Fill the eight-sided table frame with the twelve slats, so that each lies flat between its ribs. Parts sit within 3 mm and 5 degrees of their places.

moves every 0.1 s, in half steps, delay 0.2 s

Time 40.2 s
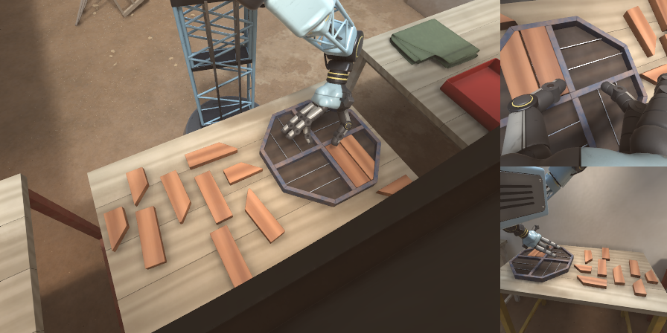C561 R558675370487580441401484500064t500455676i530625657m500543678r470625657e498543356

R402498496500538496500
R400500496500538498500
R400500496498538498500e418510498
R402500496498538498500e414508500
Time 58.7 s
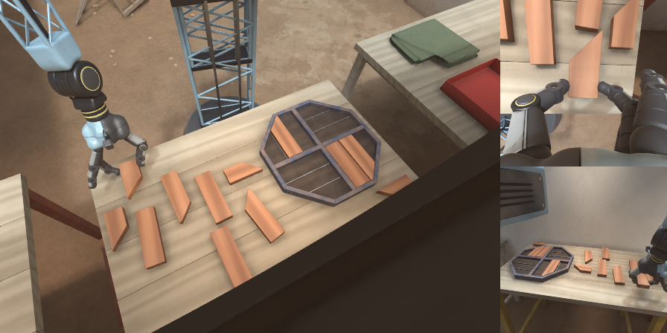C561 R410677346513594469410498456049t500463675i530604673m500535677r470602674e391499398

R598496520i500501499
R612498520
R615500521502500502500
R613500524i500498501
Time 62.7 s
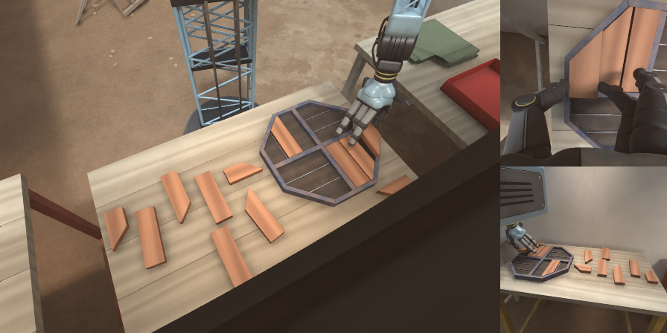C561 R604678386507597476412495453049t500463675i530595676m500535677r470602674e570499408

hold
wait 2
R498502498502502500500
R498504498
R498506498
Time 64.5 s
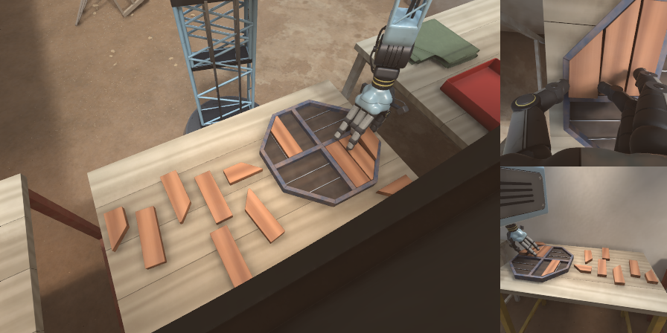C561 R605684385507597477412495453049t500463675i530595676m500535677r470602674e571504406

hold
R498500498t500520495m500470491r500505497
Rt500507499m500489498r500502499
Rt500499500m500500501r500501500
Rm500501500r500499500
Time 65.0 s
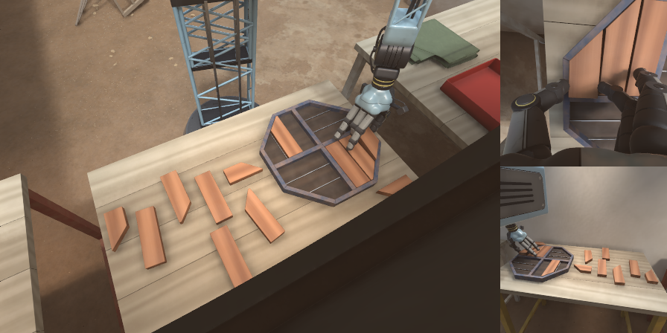C561 R605684385507597477412495453049t500463675i530595676m500535678r470602674e571504406

Rt500499500
Rt500499500m500500499r500498501
Rt500496500i500505497m500501499r500501500
Rt500495500m500502500
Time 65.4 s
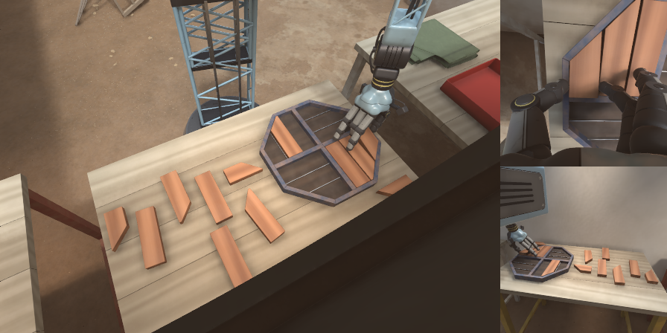C561 R605684385507597477412495453054t500461675i530595676m500538678r470601674e571504406

Rt500496500i500513493r500511493
Rt500498500i500518489r500515490
R498496500i500519488m500501500r500512492
R492478498498502500500i500515489m500501500r500513490
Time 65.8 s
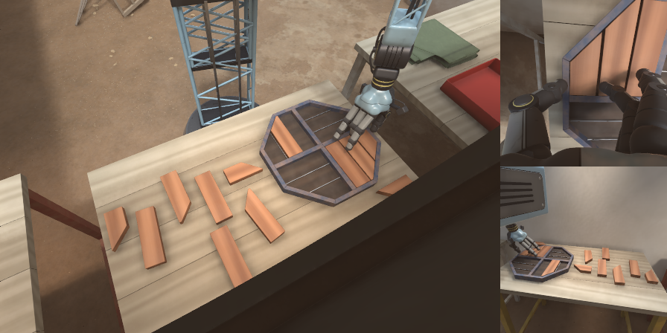C561 R605684385507597477412495453059t500457675i530604672m500540678r470606671e571504406

R482460494498508500500i500510492r500509492
R452460485496520498500i500506495r500506495
R423476474494530496500t500498500i500504497m500502500r500505495
R405492468492536496500
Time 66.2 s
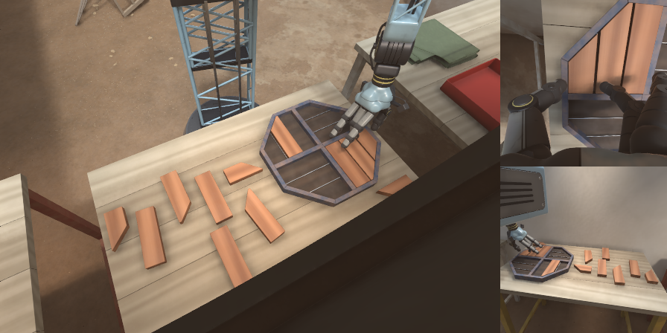C561 R602679384506597475410495457060t500457675i530621660m500541678r470620661e568498405

R403496466492536496500i500501499m500502500
R405498470492538498500
R403498468492538498500
R403498468490538500500i500503497
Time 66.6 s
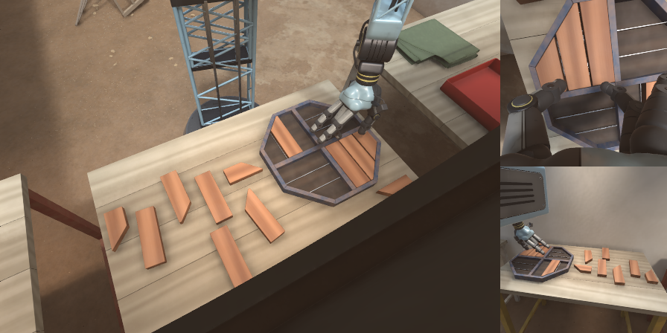C561 R583676378502595469402496481063t500456675i530624658m500542678r470624657e555497392

R403498466490538500500
R405498468490538500500
R403498468492538502500
R405498468492538502500
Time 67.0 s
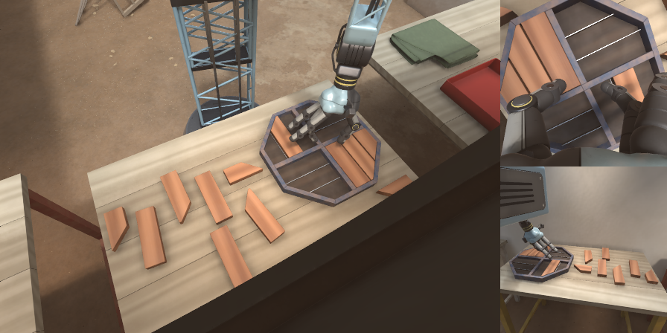C561 R563676371493593464400496509063t500456675i530622659m500542678r470624657e545498384

R405498468490538502500
R405500468490538504500
R405500466492538504500
R407498468492538504500
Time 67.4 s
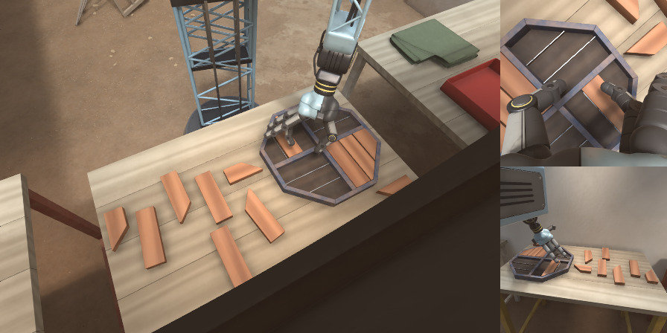C561 R543676364482590461407497536063t500456675i530623659m500542678r470624657e537499378

R405498468492536504500
R405498466492538506500
R405498466492538506500
R407498466492538506500
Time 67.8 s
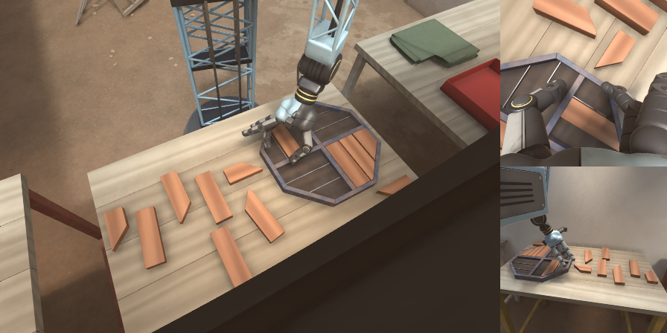C561 R524675358469588463420497559063t500456675i530623659m500542678r470624657e528500373

R405498468494538508500e470506485
R409498466494536508500
R417502468494534506500
R437510477496526506500
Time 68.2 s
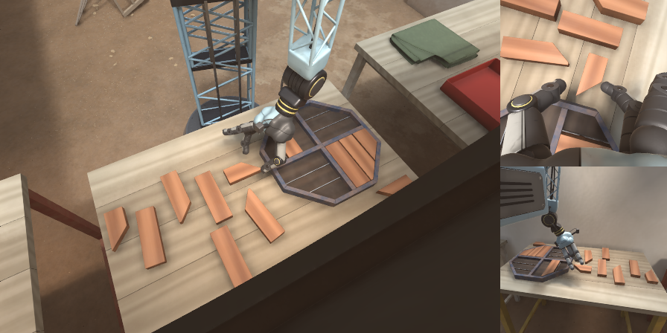C561 R504675351456584469439497579063t500456675i530623659m500542678r470624657e521501369

R460518485498516504500
R482516494
R492508498500504502500
R496502500500502500500
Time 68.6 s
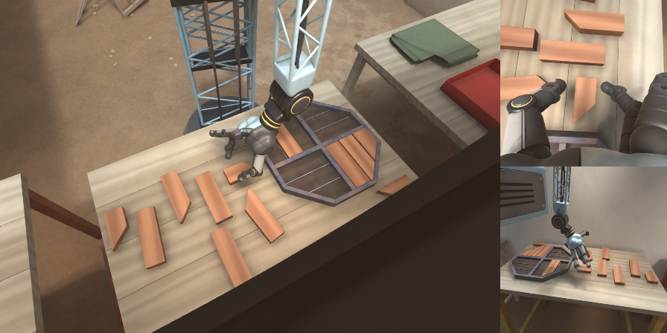C561 R492677346449582475453497588063t500456675i530623659m500542678r470624657e516505366

hold
hold
R500500500
hold
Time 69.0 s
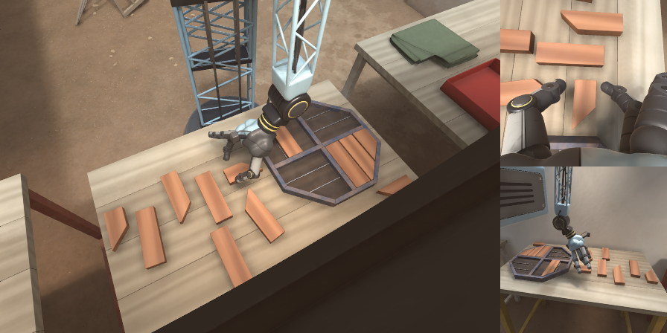C561 R491678346448582476454497589063t500456675i530623659m500542678r470624657e516506366

hold
R494520504
R490540508
R490552508500498500500
R494548504
R498542504
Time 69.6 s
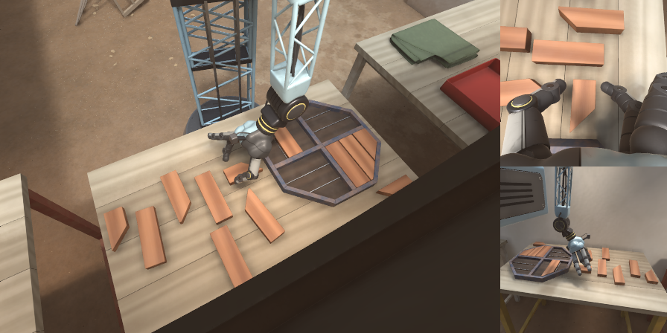C561 R490683347448582476454497589063t500456675i530623659m500542678r470624657e516512364

R500532500
R500518500
hold
R500500502
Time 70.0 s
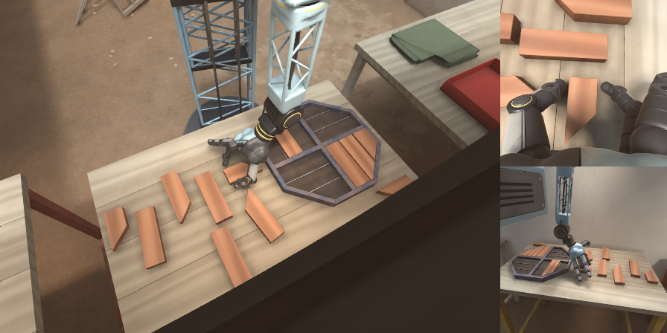C561 R490691347448582475453497588063t500456675i530623659m500542678r470624657e517519363

Rt500501500i500502498m500498500
Rt500505500m500495500
Rt500508500m500492500
Rt500511500m500489500
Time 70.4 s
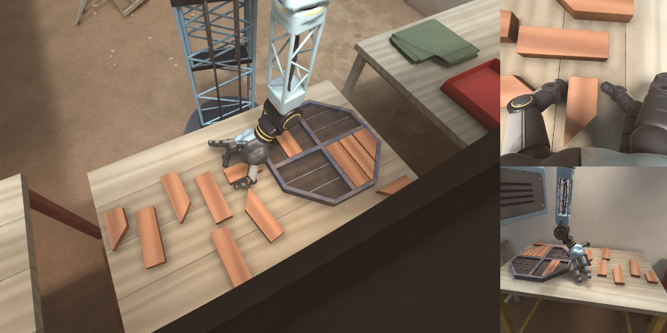C561 R490692348448582475453497588061t500456675i530622659m500541678r470624657e517519363

Rt500503500m500495499r500500501
Rt500510498i500500499m500483496r500496503
Rt500519495i500497503m500469490r500493506
Rt500525492i500494505m500461485r500493506
R500498500i500493505r500492506
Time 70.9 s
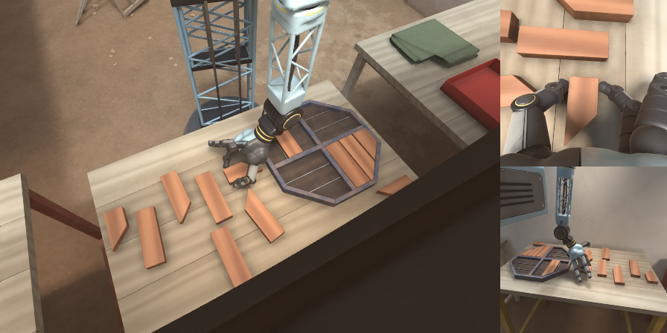C561 R490692348448582475453497588051t500461676i530620661m500536678r470622659e517519363

R500486500t500527492i500492506m500461485r500492506
R500470500r500492506
R500454500i500493505r500492505
R500444500i500496502r500492505
